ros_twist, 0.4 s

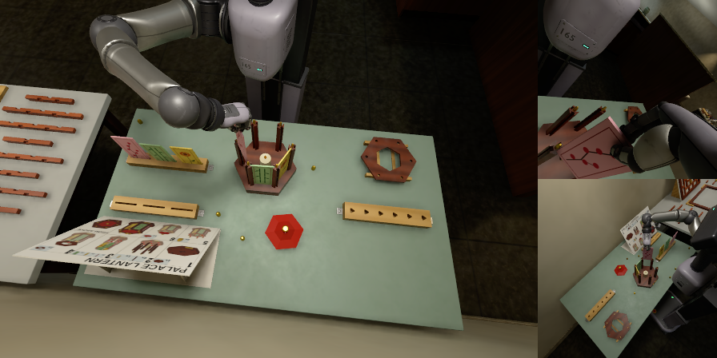R 367 63 336, -7 3 -100, -77 63 7, 0, tips 13 30 104, 20 44 105, 6 42 105, -8 36 47. Base. Camera 662 250 865, -34 -12 -93, -36 93 1

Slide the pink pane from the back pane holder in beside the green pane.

twist: {linear: {x: 0.000, y: 0.001, z: -0.155}, angular: {x: 0.00, y: 0.00, z: 0.00}}
gripper: {position: 0.000}
thumb: {thumb_x: 0.000, thumb_y: 0.000, thumb_z: 0.000}
index: {index_x: 0.000, index_y: 0.000, index_z: 0.000}
middle: {middle_x: 0.000, middle_y: 0.000, middle_z: 0.000}
ring: {ring_x: 0.000, ring_y: 0.000, ring_z: 0.000}
cmd_vel: {linear: {x: 0.000, y: 0.000}, angular: {z: 0.000}}
